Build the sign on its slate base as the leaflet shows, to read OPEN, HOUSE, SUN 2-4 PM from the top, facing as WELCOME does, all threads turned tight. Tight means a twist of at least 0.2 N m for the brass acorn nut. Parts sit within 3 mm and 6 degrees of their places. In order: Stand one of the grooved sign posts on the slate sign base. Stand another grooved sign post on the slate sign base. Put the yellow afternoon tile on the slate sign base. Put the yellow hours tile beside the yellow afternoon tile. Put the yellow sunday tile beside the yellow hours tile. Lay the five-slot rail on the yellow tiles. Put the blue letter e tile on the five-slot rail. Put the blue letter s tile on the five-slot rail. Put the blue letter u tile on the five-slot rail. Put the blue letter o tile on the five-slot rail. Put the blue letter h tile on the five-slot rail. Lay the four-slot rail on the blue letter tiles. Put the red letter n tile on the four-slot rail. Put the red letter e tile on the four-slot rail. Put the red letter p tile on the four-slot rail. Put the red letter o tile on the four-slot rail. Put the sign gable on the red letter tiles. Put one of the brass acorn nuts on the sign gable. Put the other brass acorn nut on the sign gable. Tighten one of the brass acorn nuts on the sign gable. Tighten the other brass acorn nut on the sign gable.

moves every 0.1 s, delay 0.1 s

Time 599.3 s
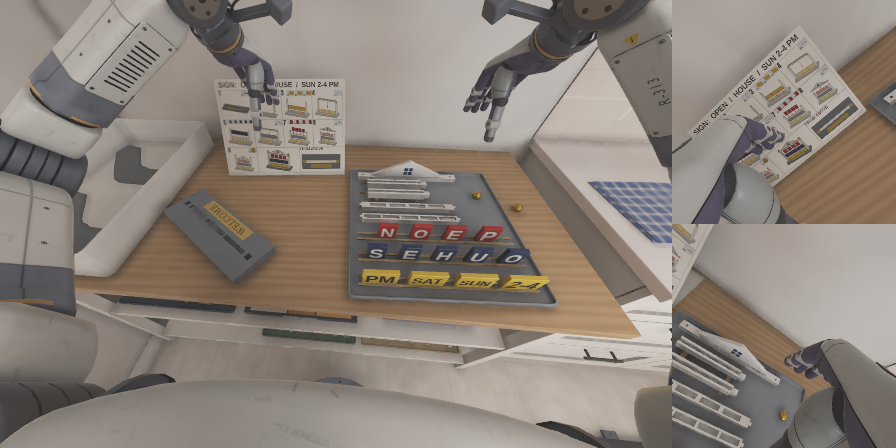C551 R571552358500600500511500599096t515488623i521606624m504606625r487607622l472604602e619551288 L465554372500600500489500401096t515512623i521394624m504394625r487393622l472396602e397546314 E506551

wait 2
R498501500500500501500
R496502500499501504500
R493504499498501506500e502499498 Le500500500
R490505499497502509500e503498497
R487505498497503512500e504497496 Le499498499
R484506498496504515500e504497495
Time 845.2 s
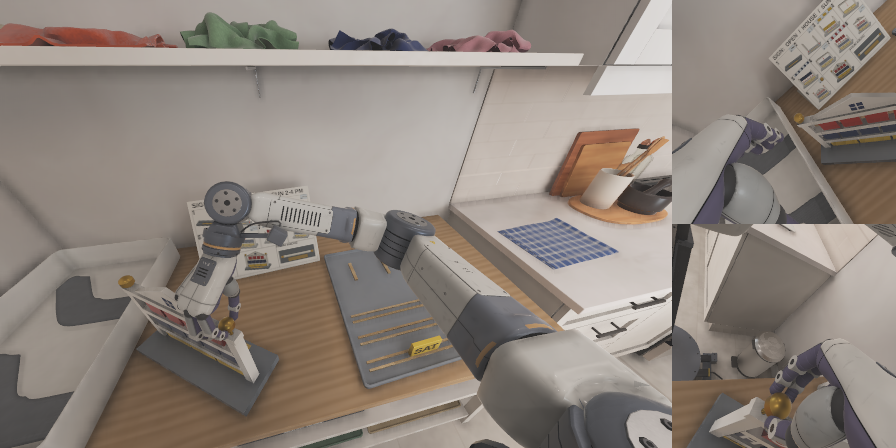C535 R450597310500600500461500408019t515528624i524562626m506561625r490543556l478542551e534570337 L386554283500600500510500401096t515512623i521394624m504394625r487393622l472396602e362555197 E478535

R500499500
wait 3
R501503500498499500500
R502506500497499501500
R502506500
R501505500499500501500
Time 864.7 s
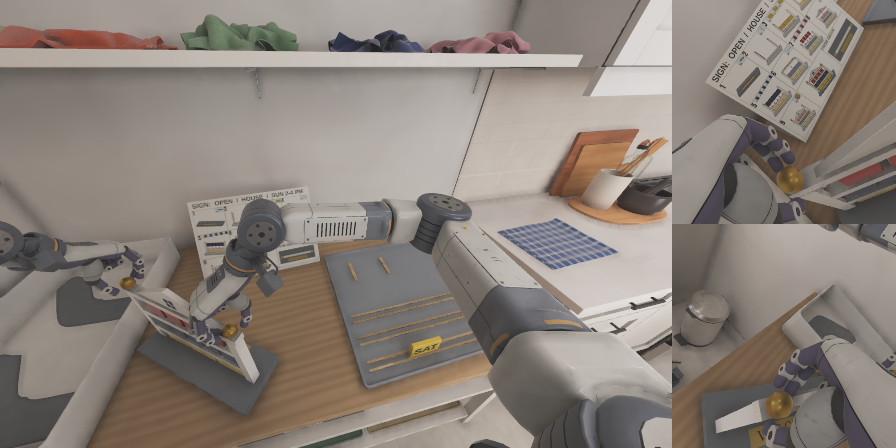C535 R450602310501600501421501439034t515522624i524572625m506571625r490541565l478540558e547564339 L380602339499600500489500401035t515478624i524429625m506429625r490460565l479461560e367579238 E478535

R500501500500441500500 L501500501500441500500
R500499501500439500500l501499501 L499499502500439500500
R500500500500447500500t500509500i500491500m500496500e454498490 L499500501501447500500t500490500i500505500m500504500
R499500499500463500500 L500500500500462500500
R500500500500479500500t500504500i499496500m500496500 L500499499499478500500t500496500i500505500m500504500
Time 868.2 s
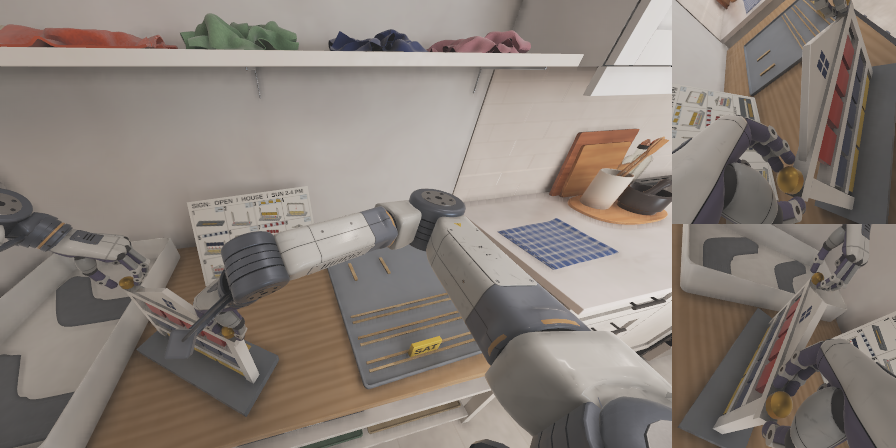C535 R450602310501600500406501534034t515522624i524571625m506571625r490540562l479539556e546560339 L380602339500600500409500458034t515477624i524429625m506429625r490459562l479460555e376575260 E478535

R500498500499449501500r500500502 L501500500501448500500r500500502l501501503
R499499501499450500500r500500502l500500502 L500499500501449499500r500500502
R500500501499450500500r500500502l500500502 L501500501500449499500
R499500501500448500500r500500502e480510499 L500500500500448499500r500500501l500500501
R500500500500445501500l500500501 L501500500500445500500l500500501e499503492
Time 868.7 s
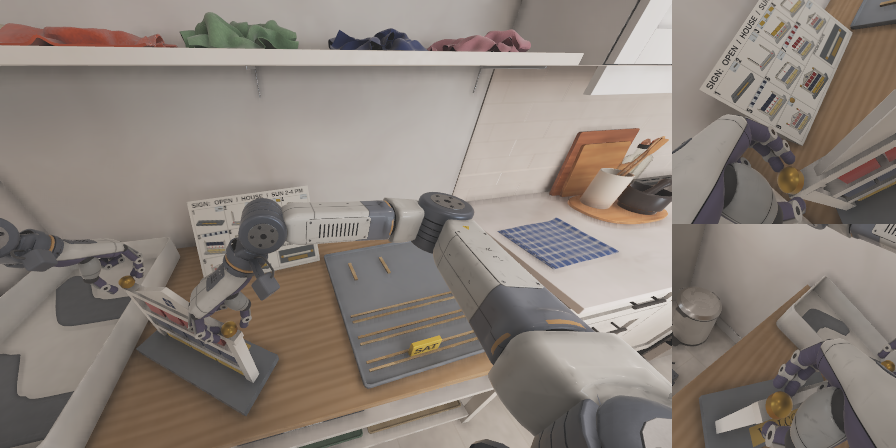C535 R450601310501600500412501452034t515522624i524571625m506571625r490540565l478539558e550562339 L380601339500600500474500403034t515478624i524429625m507429625r490460566l479461558e368580241 E478535

R499500500500442500500l501500501 L501500500500443500500
R500501499500439500500 L501501500500439500500
R499500500500442500500t500505500i500495500m500496500 L499500501501442500500t500495500i500505500m500505500
R500500500500455500500e460498490 L500500501501454500500
R500500500500472500500t500505500i500495500m500496500 L500499501500471500500t500495500i500505500m500505500
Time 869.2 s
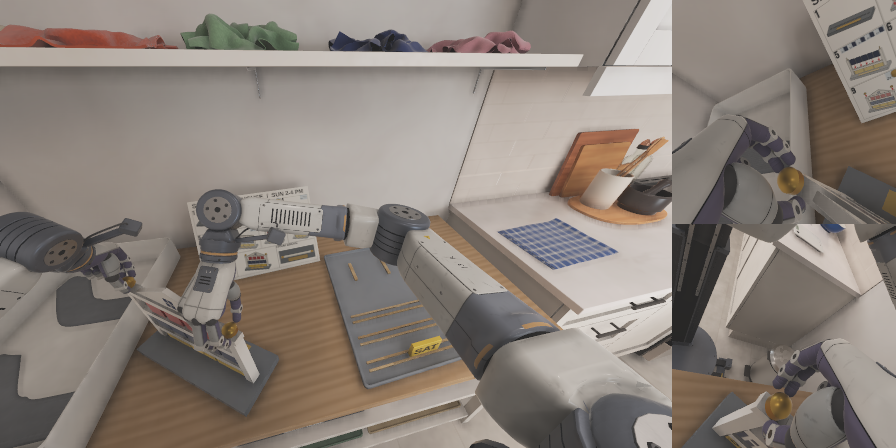C535 R450602310500600500488500401030t515524624i524569625m506569625r490540566l479539559e531567336 L380601339500600501563501422029t515475624i524431625m507431625r490460566l479461559e370582244 E478535

R501500500501487500500t500504500i500495500m500496500 L500500500499486500500t500496500i500505500m500505500
Rt500504500i500496500m500496500 Lt500496500
Rt500499500i500499500m500499500 Lt500497499i499502499m500501499
Rt501514496i499494498m500495498r500500498l500500499 L500500500t502483495i498508498m499506497r500500498l500499499
Rt503527489i498488495m499489495r500500497l500500497 Lt503472489i498513495m499512494r500500497l500500497
Rt504533486i497484494m499486494 Lt504471488i498515494m499513494l501500497
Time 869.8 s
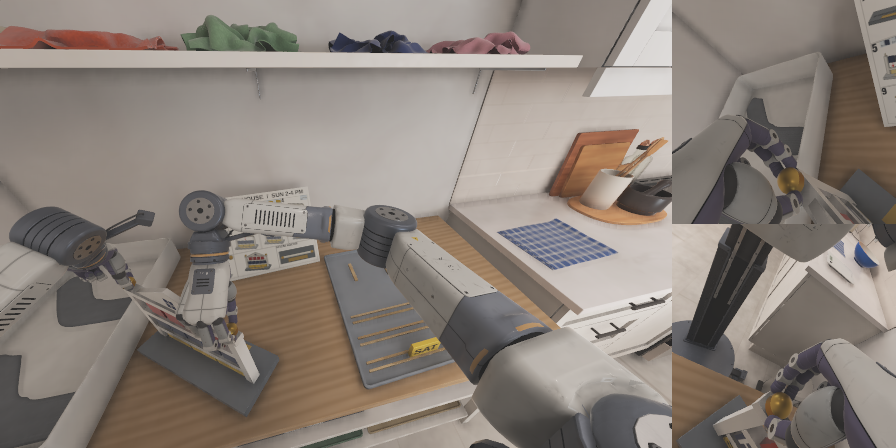C535 R450602310500600501506501400020t515529624i524564625m506564624r490540565l479539559e524566335 L380602339500600500576500435019t515470624i524436625m506437624r490460565l479461558e372583249 E478535

Rr500500497l501500497 Lt503472489i498517494m500513495r500500497l501499497
Rt504531487i497482494m500484493r500500497 Lt502477492i498514496m500510496r500500497l501499498
R500499500500514500500t504530487m500485493r500500497l500501498 L501499499500514500500t502482495i498512497m500508498l500500498
R500499500500534500500t504528488i497483494m500486494r500500497l500500498e530499509 L501499499499534500500t502484495i498511497m499507498r500500497l500500498
R500499500500551500500t503526490i497486495m500488495l500500498 L500499499499551500500t501486496i498509497m500506498l500500498
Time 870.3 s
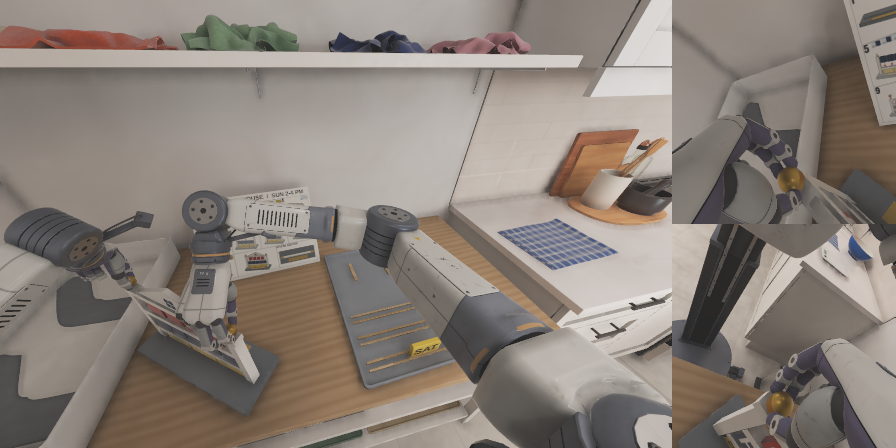C535 R450602310500600501495501400017t515531623i524563625m505563624r490540561l479540555e525566335 L380602339500600500568500427017t515469624i524436625m506438625r490460561l479460554e372583248 E478535

R500499500500556501500t503522492i498488496m500489496r500501497l500501498 L500500499500556500500t501486496i498508498m500505498r500499497l500499498
R500499500500556501500t502520493m500491496l500501498e546493507 L500500500501557500500t501487496l500499498
R500500500500555501500t502519494i498489497m500491497 L501500500501556499500
R500500500500553501500t502516495i498491497m501493497r499501499l500501499 L500500500500554499500t501488496m500505498r499499499l500499499
R500499499500550501500l500501499 L500500500500551500500
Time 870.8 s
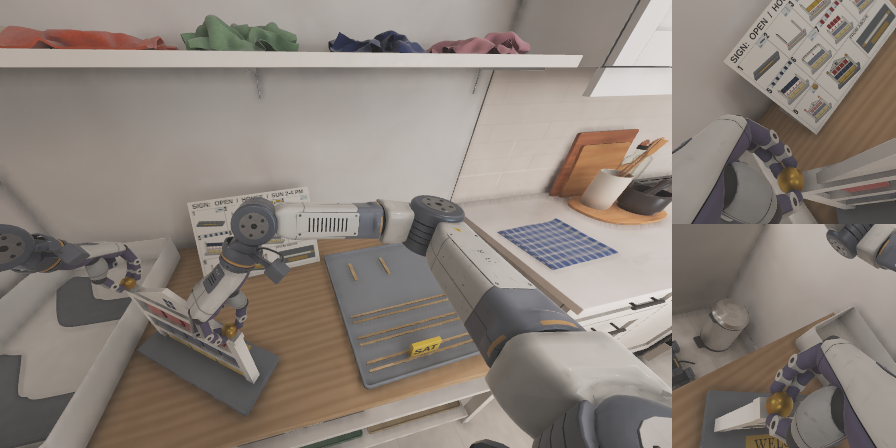C535 R450602310501600501418501443018t515530624i524563625m505563624r490541557l479541552e546564339 L380602339500600500483500401018t515470624i524436626m506438625r490459557l479459551e368581239 E478535

R500500499500549501500t502516495i498492497r500501499 L500499500500550500500m500504498
R500500500500549501500t502517495r500501499 L500500500500550500500t501485496i499509497m500505498r500499499
R500500500500551501500t502520494i498490497m499492497 L500500500500551500500t501487496i499508497m500504498
R499499500499554501500t503522493i498489497m499491497r500502499 L500500500500554501500t501489497i499507498m500503499r500499499
R499500500500554501500t502518494i498491497m500492497r500501499 L500499500500554501500t501491498i499505499
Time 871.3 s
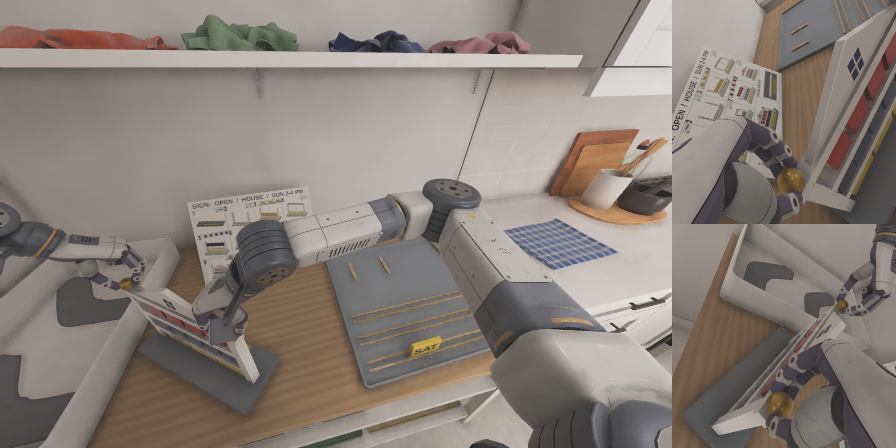C535 R450602310500600501403500523018t514531624i524563625m506564624r490542556l478542551e551555339 L380602339500600500415500447018t515470624i524436625m506438624r490458556l478459551e372579252 E478535

R499499501500540501500t501506498i499497499m501497499r499500500 L500499500500539500500t500496499i500502500m500501500
R499499501500521500500t500498500i500501500m501501500r500499500e480527498 L500499500500521500500t500501500i500499500m500499500e512489518
R500499500499507499500t500497500i500503500m500503500 Lt500503500i500497500m500497500
Rt500496500i500505500m500505500 Lt500504500i500495500m500495500
R500499500500494500500t501494500i499507500m500507500r500499502l500499501 L500500500499494501500t500506500i500494500m500492500r500501502l500501501
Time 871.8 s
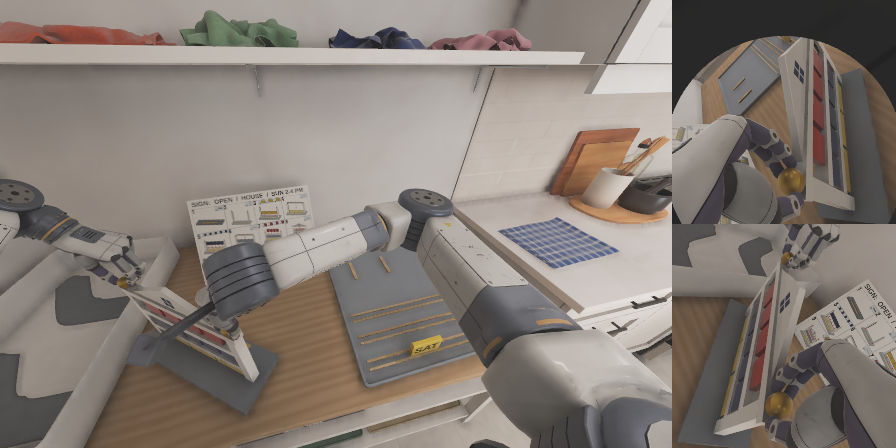C535 R450600310500600500423500564023t514527624i525565625m506566625r490542556l478542551e540560339 L380600339501600501400501491023t515473624i524434626m506436625r490458556l478458551e380570267 E478535

R500501500500486500500m500504500r500499506l501498505 L500501500500485501500t500504500r500502506l500502505
R500501500500469500500t501497500r500499505l500499504 L499501500500468500500r500501505l500501504
R500501500500454499500l500499503e531499502 L500500500500453500500l500501503e476518455
R500500500500447500500r500500502l501498503 L500500499500446500500r500500502l501501503
R500499500500448501500r500500502 L501499499501447500500r500500502
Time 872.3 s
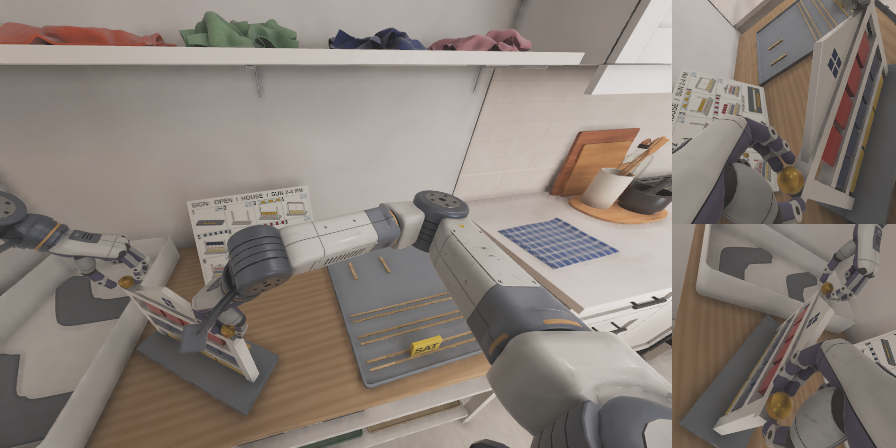C535 R450602310501600500403501524034t515522624i524571625m506571625r490541561l478540555e548562339 L380601339499600499415499448034t515478624i524429626m506429625r490459561l478460555e375576257 E478535

R500500500499449501500r500500502l501499502 L500500499501448499500r500500502l501501503
R500500501499449500500r500500502l500500501 L500500500501449499500r500500502
R499500501500448500500r500500502l500500501e483506499 L500501501501449499500r500500502e495509480
R499500501500446500500r500500502 L501501501500446500500r500500502l500499501
R499500500500444501500l500501501 L501500500500443500500
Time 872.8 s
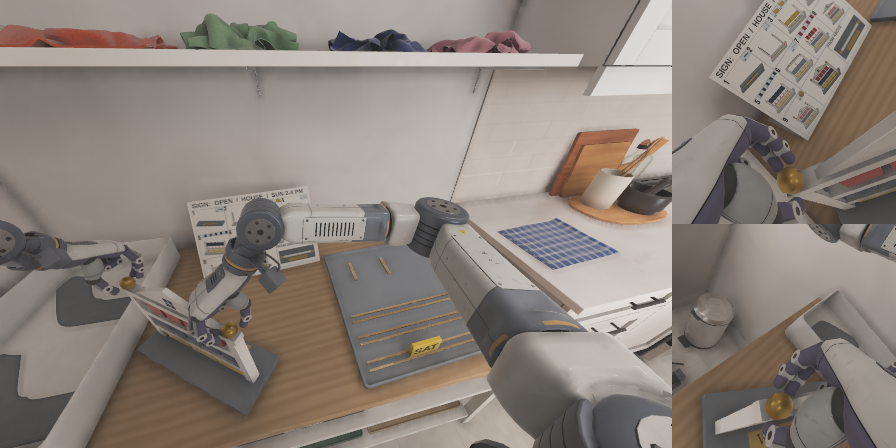C535 R450601310501600501424501435034t515522624i524572625m506571625r490541565l479538558e546565339 L380601339500600499494499400034t515478624i524429626m506429625r490459565l479462559e368582239 E478535

R500500500499440500500r500500501e454506493 L500499500500440500500r500501501
R500500500500440500500t500503500i500497500m500497500l500501501 L500500501501440500500t500497500i500504500m500503500
R500500500500451500500t500509500i500495500m500496500 L499500501501451500500t500495500i500506500m500504500
R500501499500467500500m500496500 L500500501500466500500i500506500m500504500
R500500500500483500500t500503500i500495500m500496500 L500500500499482500500t500496500i500506499m500504500
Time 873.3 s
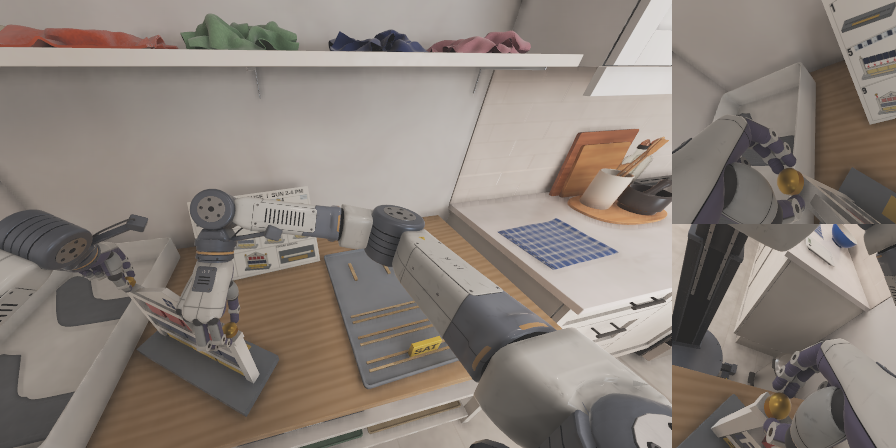C535 R450602310500600499499499400024t515528624i524567625m506567625r490541566l479539560e526567335 L380601339500600501571500430026t515474624i524434626m506432625r490460566l479461559e372583247 E478535

Rt500498500i500495500m500496500 Lt500496500m500504500
Rt500502500i500499500m500499500 Lt500496500i500501500m500504500
Rt501516496i499495498m500495498r500500498l500500498 Lt501493498i499504499m500502499r500500499
Rt502524492i499493497m500493496r500500497l501500497 Lt502484495i498509497m500506497r500500497l500500497
Rt503523492i499490497m499491496 Lt503477492i498513496m500509496l501500497
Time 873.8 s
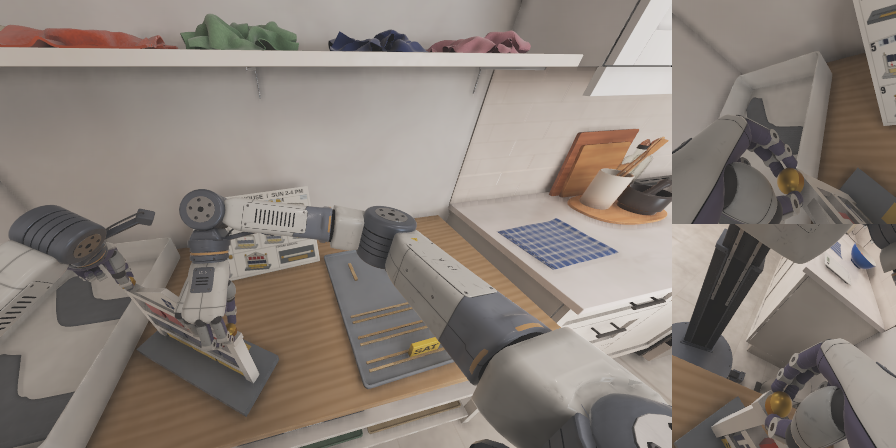C535 R450602310500600499505499400019t515531624i524565625m506565625r490541564l479539558e524567335 L380602339500600500576500435019t515470624i524436625m506436624r490460565l478461559e373583249 E478535

R501500500t503522492i498488497m499489496r500500497l501501497 L500499500t502479493r500500497
Rt503524491i498486496m499488495r500500497 Lt502478493i498514496m499509497r500500497l501499498
Rl500500498 Lt502479493l501500498
Rm500489496r500500497l500500498 Lt503480493i497512496m500508497r500500497l500500498
Rt503523491i498487496l500500498 L500498499t503482494i498511496m500507497r500500497l500500498
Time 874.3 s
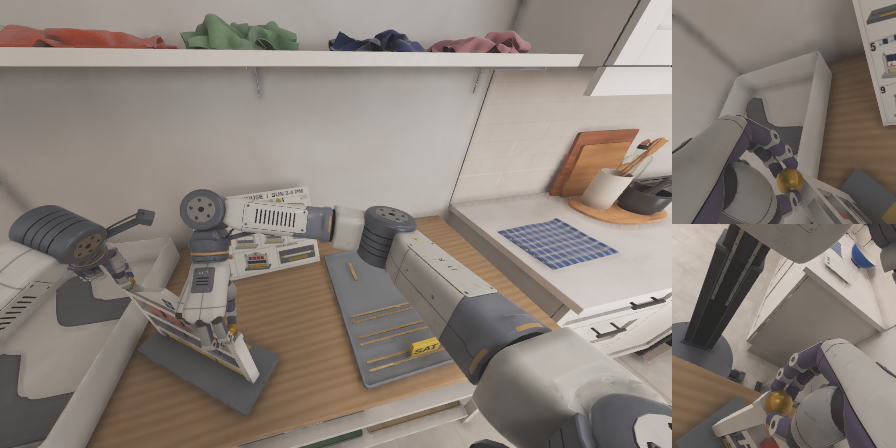C535 R450602310500600499505499400018t515532624i524565625m506564624r491540560l479540554e524567335 L380602339500600500576500435018t514470624i524437625m506437624r490460561l479460555e372583249 E478535

Lt503484495i498510497m500506498l500500498
Rt503521492i498488496m500490496r499501498l500501498 Lt502485495m500505498r500499498l500499498
Rt502521493 L500499500i498509497r500499498l500499498
Rt502520493m500491497r500501498 Lt502486496
R500500500501508500500i498489497r500501499l500501499 L500499500500508500500t502487496m500504498r500499499l500499499
R500500500501527500500e523500507 L500500500500527500500l500499499
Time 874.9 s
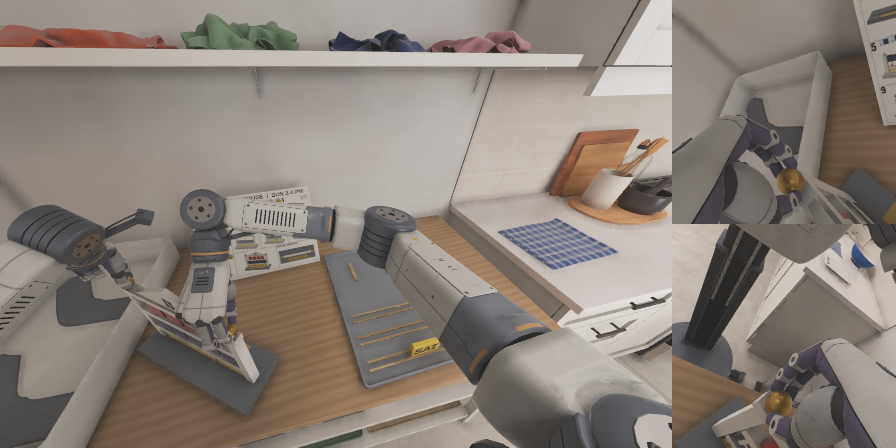C535 R450602310500600499504499400018t515531624i524565625m506564625r490541557l479541552e525567335 L380601339500600500575500434018t515470624i524437625m506437624r490460557l478459552e372583249 E478535

R500501500500545500500 L500500500500545500500t501486496r499499499
R501501500500555500500t503520493r500501499e549497511 L500500499500555500500t501484495i498510497m500505498r499499499
R501501500500557500500 L500500500500558499500t501480493i498512496m500507497r499498499e491494480
R500501501500557500500t503519494i498490497m499491497 L499500500500558499500t502477492i498514496m500508497
R499501500500555500500t503518494m499492497 L499499500500556499500t502476492m500509497
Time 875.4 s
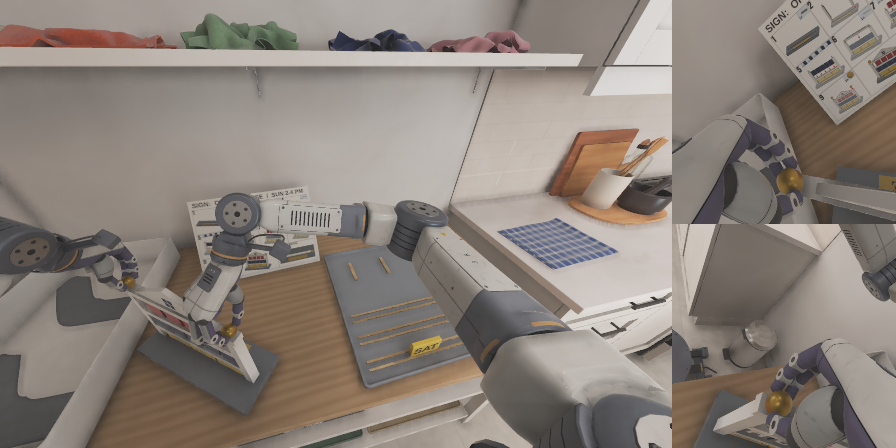C535 R450602310501600500433501426018t515531624i524565625m506564625r490543556l478542551e545564339 L380602339500600499507499400018t515470624i524437625m506437624r490458556l478458551e367581239 E478535

R500501500499552500500 L500499500501553500500
R500500500500549500500m500493497 L500499500501550500500t502478492
R500501500500549500500 L500500500500549500500t502481494i497512496m499508497
R499501499500550500500t502520493i498489497m500492497 L500500501500551500500t502485495i498510497m499506498
R499501500500553500500 L500500501500553500500t501489497i498507498m500503499
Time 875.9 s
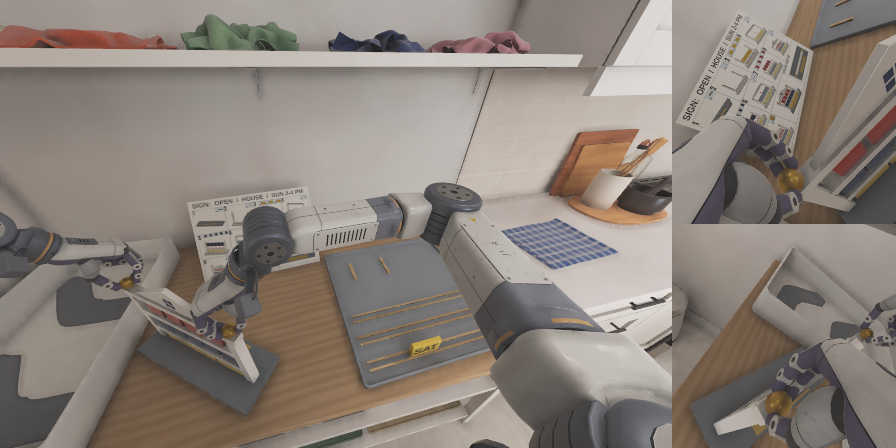C535 R450602310501600500400501494018t515531624i524565625m506563624r490543556l478542551e552556339 L380602339500600500434500424018t515470624i525437626m506437625r490457556l478458551e370580247 E478535

R499501500500555500500t502519494i499490497m500493497 L500500501500555500500t501492498i499506498m500502499
R499500501501543500500t501509498i500496499m500497499 L500499500500543501500t500496499i499503499m500501499
R499500501501525500500t501500500i500501500m500501500 L500499500500525501500t499500500i500499500m500499500
R500500501501510499500t501498500i500503500m500503500e488532499 L499500499500509501500t500502500i500497500m500498500e505494508
Rt501496500i500505500m500505500 Lt500503500i500495500m500496500
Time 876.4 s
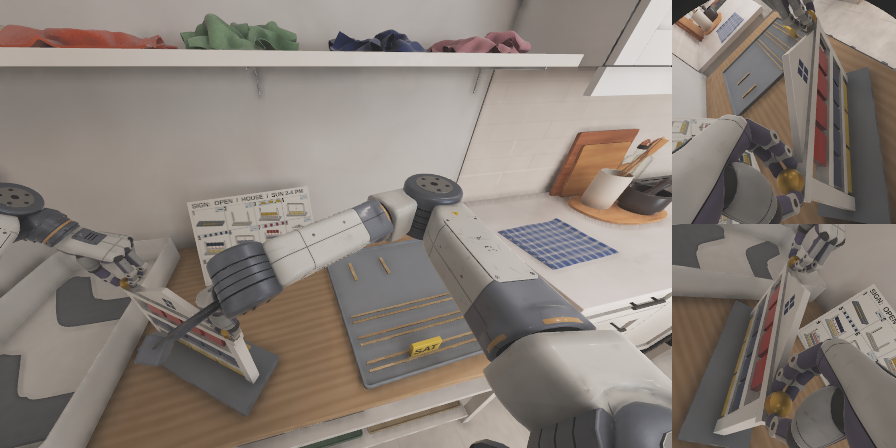C535 R450602310500600500422500563021t514529624i524565625m506564625r490543556l478542551e541556339 L380602339501600501401501490021t515472624i524436626m506436625r490457556l478458551e380571267 E478535

R500501499500496499500t501494500i500506500m500506500r500498502l500499501 L500500500499495500500t500506500i500493500m500492500r500501502l500501501
R500500501500488500500t500494500r500498506l500499503 L500500500499488500500r500502506l501502505
R500501500500473500500r500500505l500499503 L499501500500472500500t500503500m501496501r500501505l500501504
R500501499500456500500m500501501r500499503l501498506e530502502 L499500499500456501500r500501503l501502504
R500500500500447500500r500500502l500499503e528498501 L500500499500447500500r500500502l501502503
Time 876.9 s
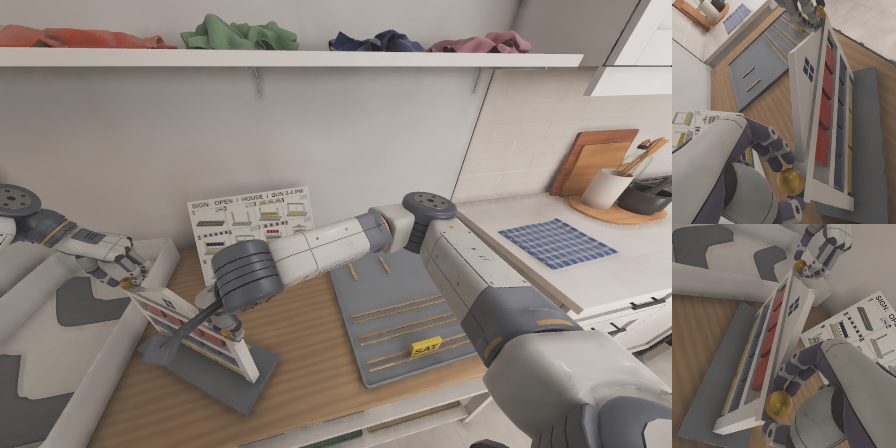C535 R450602310501600500414501550034t515523624i524571625m506571625r490541561l478541553e544562339 L380602339500600500403500474034t515478624i524428626m506428625r490459561l478460555e378574263 E478535

R500499500500447500500r500500502l500500503 L500499499501447500500r500500502l501501503
R500499501499449500500r500500502l500500502 L501500500501448500500r500500502
R500500500499450500500r500500502 L500501500501449500500r500500502
R500500501499449501500r500500502e485510499 L501501500501449499500r500500502l500500501
R500500500500447501500r500500502l501500501 L500500500500447499500l500500501e497508487
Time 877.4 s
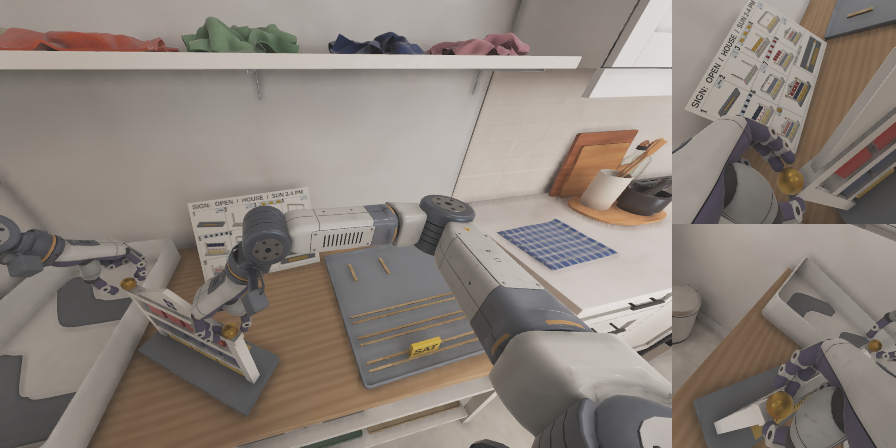C535 R450603310502600500405502468034t515522624i524572625m506571626r490541564l478539558e550564339 L380602339499600500458499409035t515478624i524428626m507428626r490459564l479461558e369582242 E478535

R499500500500444500500 L501500500500444499500l500500501
R499500500500441500500 L500500501500440499500r500501501
R499500500500439500500t500501500i500499500m500498500e447502490 L500500501500438500500t500499500i499502500m500502500
R500500500500448500500t500505500i500495500m500495500 L500499501500447500500t500495500i499506500m500506500
R500500500500463500500m500495500 L501499501500463501500i500506500e509498523
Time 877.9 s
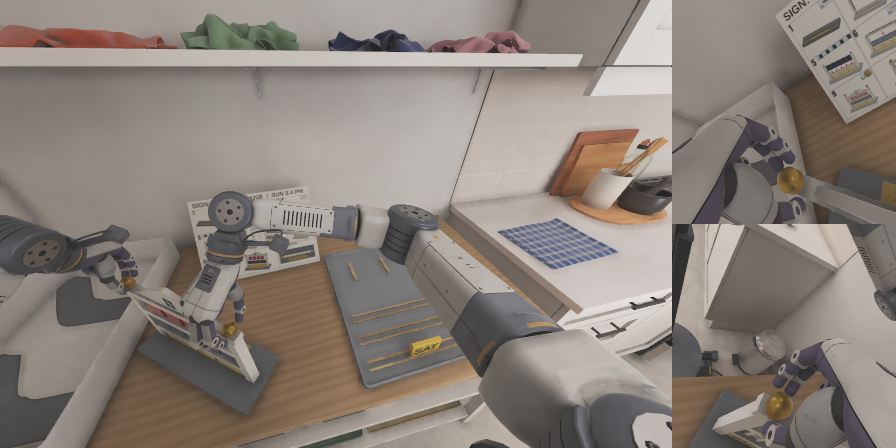C535 R450602310500600501470501405034t515522624i524571625m506571626r490541565l479539559e533568337 L380602339501600500548500413034t515478624i524429626m507429626r490460566l478461559e370583243 E478535

R501501500500480500500t500504500i500495500m500494500 L500501500500480500500t500495500i500506500m500506500
Rt500504500i500495500m500495500 Lt500496500i500505500m500505500
Rt500504500 L500500500499498500500t500496500
Rt500506498i499497499m500496498 Lt501492498i499505498m500504498
Rt502520493i498492497m500490495r500500498l500500498 Lt502479493i498510496m499509495r500500497l501499498
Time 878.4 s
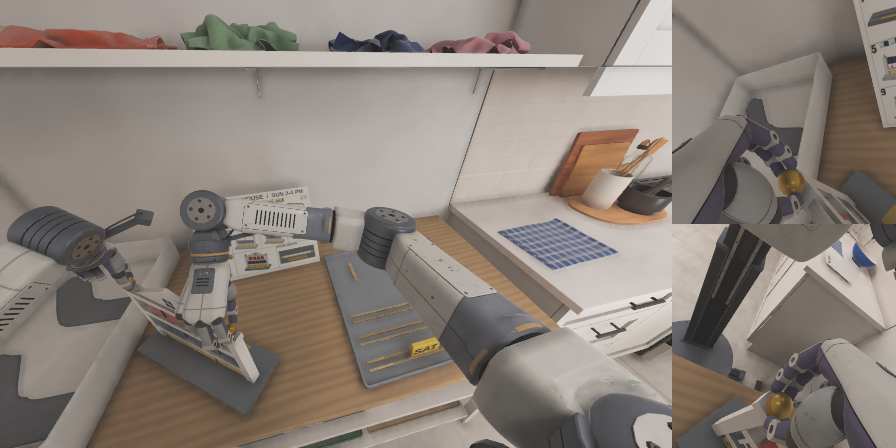C535 R450602310500600500505500400022t515527625i524564625m506564626r490541565l479539559e524567335 L380602339500600501576500435022t515473625i524436626m507436626r490460566l478461559e372583249 E478535

Rt503531487i498486494m500485492r500500497 L500500500500500500500t503472489i498513495m499512494
Rt503529488i498487495l500500497 Lt503476491i499512496m499510495r500500497l501499497
Rt502524491i498489496m499487494r500500497 Li498513496m500511496r500500497
Rt501519494i498492498m499489496r500500497l501501498 Lt502478492i498513496l501500498
R500499500500504500500t501518494i499493498l501501498 L501499499500505500500t502479493r500500497l500500498
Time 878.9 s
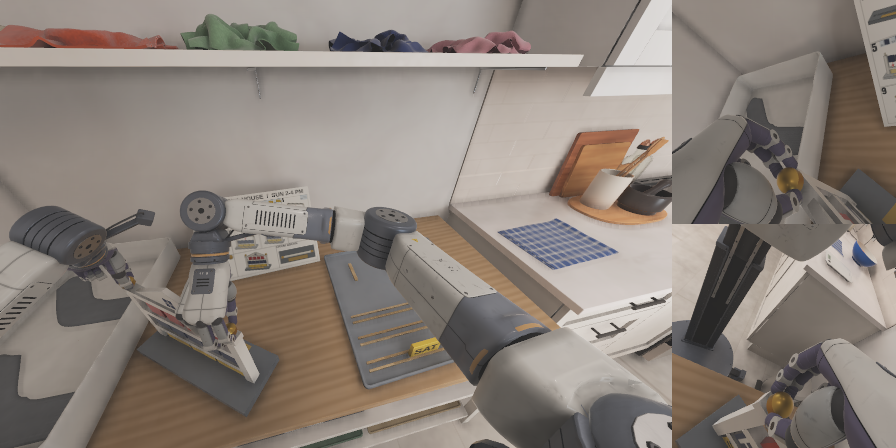C535 R450602310500600500505500400018t516530624i523562624m506563625r490541562l479540556e524567335 L380602339500600500576500435017t515469624i524437625m506437625r490460562l479460556e372583249 E478535

R500499500500522500500t501517495m500490496r500500497l500501498e519499506 L501499499500523500500t502480493i498512496m500510496l500500498
R501499500500542500500t500516495i499493498m500490496l500500498 L501499499499543500500t501482494m500509496r500499497l500500498
R501499500500554500500r499501497l500500498e547498511 L500499498499554500500t501484495i498510497m500508497r500499497l500499498
R501499499500557500500t501518494l500501498 L501499499500558499500t500485495l500499498
R501499500500556500500t502520493i499492497m499489495 L501499499501558499500t500486496i498509498m500507498r500499498l500499498
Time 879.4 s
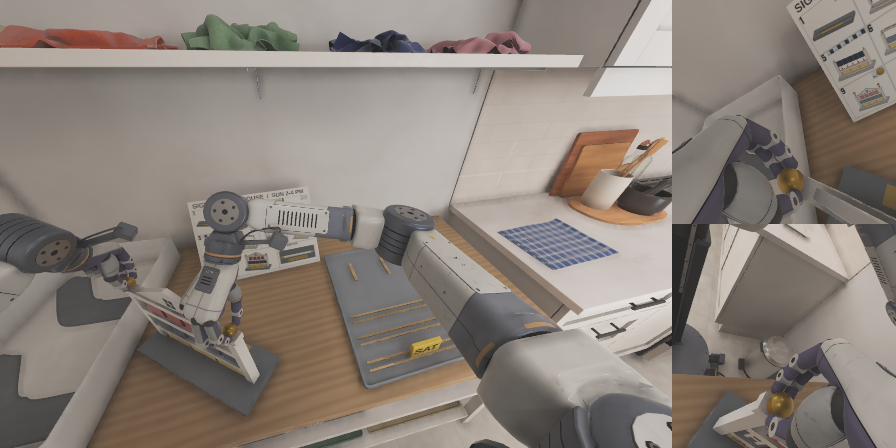C535 R450602310501600501452501412019t515530624i523562625m507563625r490541558l479541553e540566338 L380602339499600499530499405018t515470624i524437625m506437625r490459558l478460553e368582240 E478535

R500499500500556501500t502517495i499494498m499490496r500501499l500501498e537483504 L500499500501557499500
R500498500500553501500t502514496i499495499m499491497r500501499 L500500500500553500500r500499499l500499499
R500498499499550501500 L500500500500550500500t500487496i499508497m500506497r500498499
R500499499499549501500t502518495i499494498m500490496r500501499 L500500500500550500500t500488497i499507498m500505498
R499500500500550500500t502519494i499493498m500489495 L500500500500551500500t500489497i499506498m500504498
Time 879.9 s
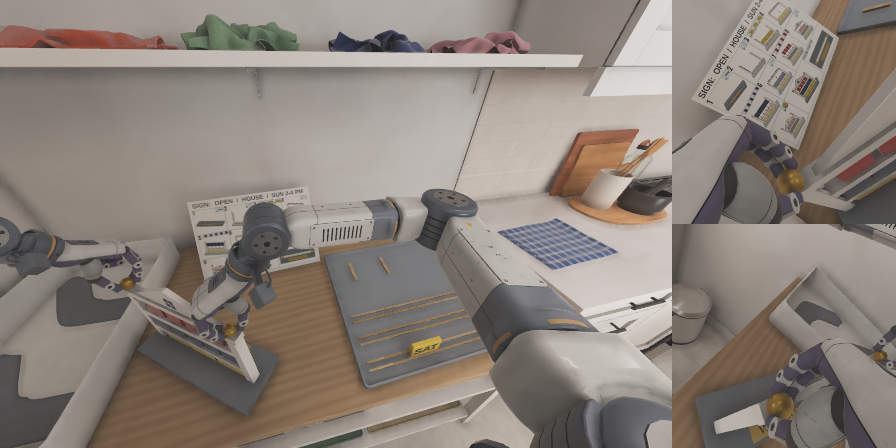C535 R450602310501600501403501475019t515529624i523562625m506563625r490542556l478542551e552559339 L380602339500600500451500413018t515471624i524437626m506438625r490458556l478458551e369581243 E478535

R499499500500552500500t501516495i499494498m500490496 L500500500500553500500t500487496
R499499500500555500500t501517494m500490495 L500500500500555500500
R500499500500546501500t501509498i500497499m500495498 L500499500500546500500t500493498i499503499m500502499
R500499500500529501500t501500500i501500500m500499500 L500499500500528501500t500501500i500501500m500501500
R500499500500512500500t500498500i500502500m500502500e487531498 L500499499500512501500t500503500i500498500m500498500e507493510
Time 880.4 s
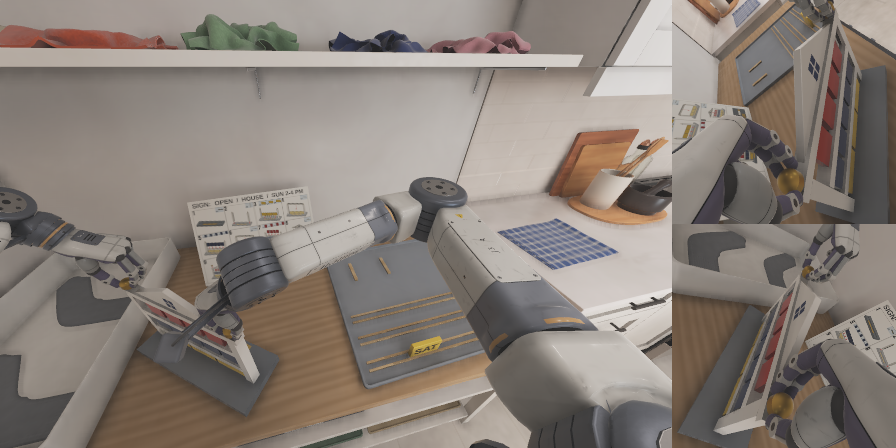C535 R450602310500600500416500555018t515530624i524562625m506564625r490543556l478542551e544554339 L380602339501600500402501481019t515471624i524437625m506437625r490457556l478458551e379573264 E478535

Rt500496500i499504500m500504500 Lt500504500i500496500m500496500
R500501499500497499500t500494500i499507500m500507499r500499502l500499501 L500500499500497500500t500506500i500492500m500492500r500501502l500501501
R500499501501490500500i500507500r500497503l501498505 L499500501500489500500t500505500m500493500r500504504l501503503
R500501500500476499500t500497500r500498506l500499504 L499501500499475500500t500502500r500501505l500501504
R500501500499459499500r500499504l501498504 L500500500500459501500i499499500r500501503l501501503
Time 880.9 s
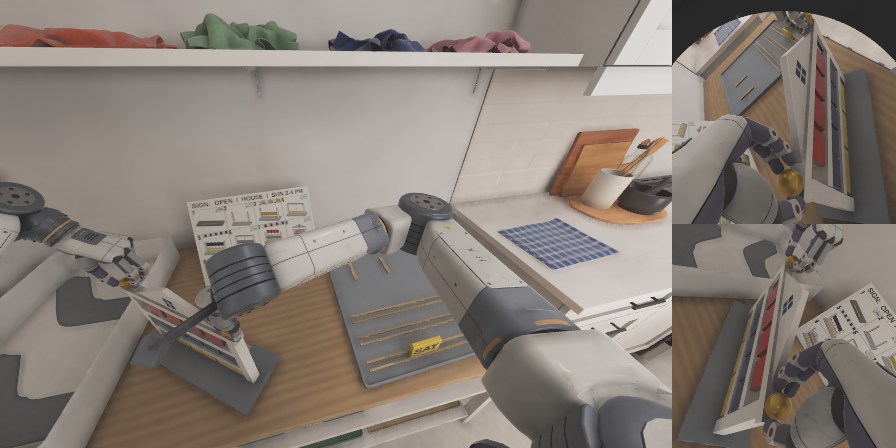C535 R450602310500600500418500557033t515523624i524570625m506571625r490541558l478540553e543562339 L380601339500600500402500482034t515478624i524429626m506429625r490459558l478460553e378574263 E478535

R501501500499449500500l500499504e531489502 L500500499500449500500r500499505l500499504e476521450
R501499500500448501500r500500502l501499504 L500500499501447500500l501501504
R500498501500451501500r500500502e511482501 L500500499501450499500l501501504
R499500501499452500500r500500502 L500500500501451500500r500500502
R499499502499452500500r500500502l500500501 L500500500500451499500l500500501e493507476
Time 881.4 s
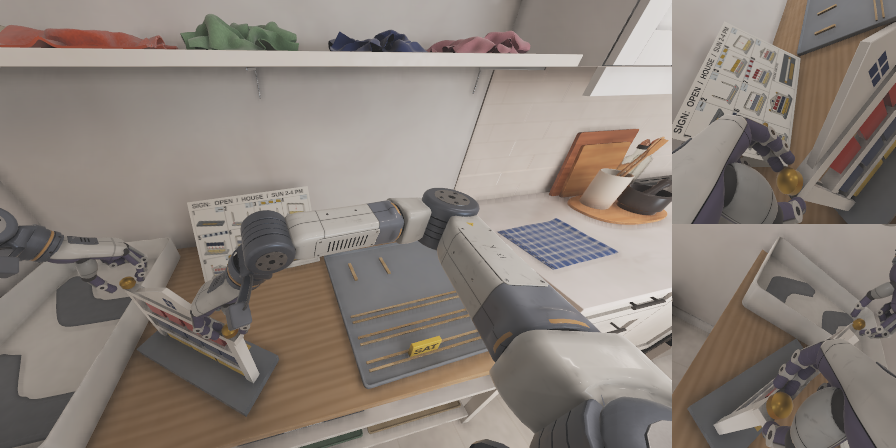C535 R450602310501600500402501480034t515522624i524571625m506572625r490540563l479539559e551558340 L380602339500600500446500416035t515478624i523428626m506428625r490459564l479461559e369581243 E478535

R499500500499450501500r500500502 L501501501500449499500r500501501e498511486
R500500500500446501500r500500502 L501500501500446499500
R500500500500442500500 L500500501500443500500r500501501
R500500500500439500500 L500499500500439500500
R499500500500443500500t500504500i500493500m500492500e450500489 L500500500501442500500t500495500i500506500m500505500e510499527
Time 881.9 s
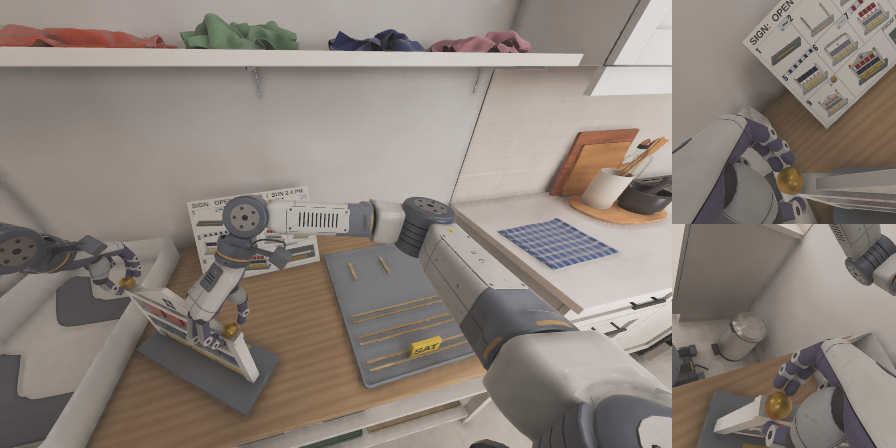C535 R450602310501600500445501416034t515522624i524571625m506572625r490540566l479539559e540565338 L380601339500600499522499402035t515478624i523428626m506428625r490460566l479461559e368583240 E478535

R499500500500457500500i500491500m500491500 L500499501501456500500
R500500500501473500500t500504500i500496500m500496500 L500500501500473500500i500506500
R501500500501488500500t500503500i500496500m500497500 L500500500499488500500t500496500i500505500m500505500
R501500500t500503500m500498500
Rt500504500 Lt500499500i500501499m500504500
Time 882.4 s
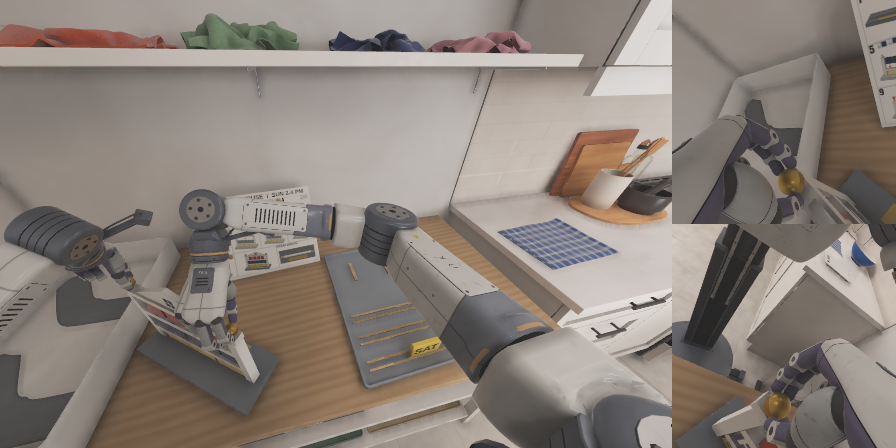C535 R450602310500600500505500400023t515526624i524564625m506565625r490540566l479539559e524565335 L380601339500600501576500435024t515473624i524435626m506434625r490460566l479461559e372584249 E478535

Rt501507499m500497499 Lt501491497i499506498m500503498r500500499
Rt502517495i499494498m499493497r500500497l500501498 Lt502477493i498512496m500509496r500500497l500500498
Rt502523492i498489496m499489495l501500497 Lt503473490i498514495m500511495l501500497
Rt502521493i498490497r500500497l501501497 Lt502478492i498512496m500509496r500500497
Rt502521493i498489496m500488495r500500497l501501497 Lt502479493r500500497l501499497
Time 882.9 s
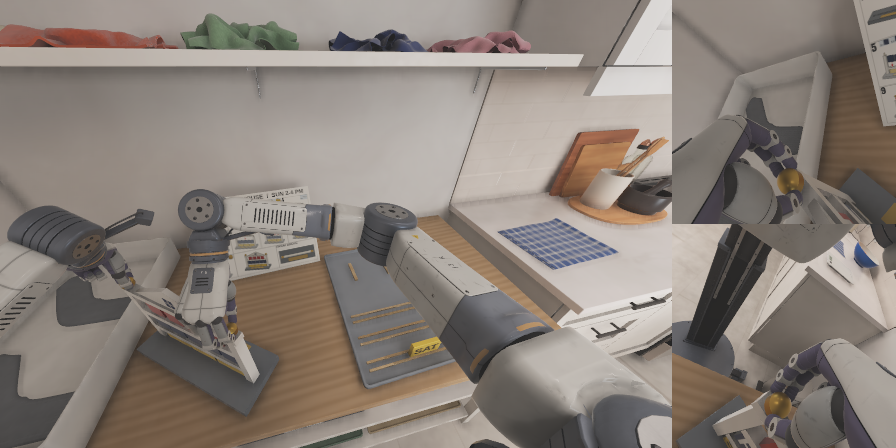C535 R450602310500600501506501400018t515530624i524563625m506563625r490540564l479539558e524565335 L380602339500600500576500435018t515470624i524437625m506436625r491460564l479461558e373584249 E478535

R500500500500507500500r500500497 L500499499500506500500t502481494i498512497m499509497
R500501500500526500500t502520493i498489497m500489496r500500497l500500498e523500507 L500500500500525500500t502482494i499511497m499508497r500500497l500500498
R500501500500545500500i498490497r500500497l500500498 L500500500500545500500t502483494r499500497l500500498
R501501500500555500500l500500498 L500500499500555500500t501482494l500500498
R500501500500556501500t502521493r500501498l500501498e547495508 L500500499500557500500t501482494r500499498l500499498
